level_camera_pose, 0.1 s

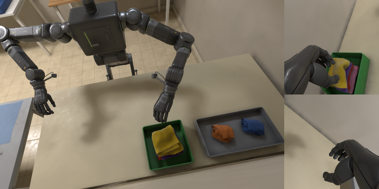R -632 742 351, 9 94 -33, 24 -34 -91, 47, tips 15 16 124, 21 78 125, 4 78 125, -13 78 121, -28 80 109. L 27 700 267, 3 96 -28, 59 21 78, 30, tips 15 -24 125, 21 -68 125, 4 -68 125, -13 -69 122, -27 -72 110. Base. Camera 910, -9 87 49, 99 10 0
R342686338509594467524466409047t500500500i500500500m500500500r500500500l500500500 L507675317503596472559521578030t500500500i500500500m500500500r500500500l500500500 B500500500

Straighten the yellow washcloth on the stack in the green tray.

Rl500499500 L509676314504596473550521584022t500495499i500503500m500503500r500503500l500503500
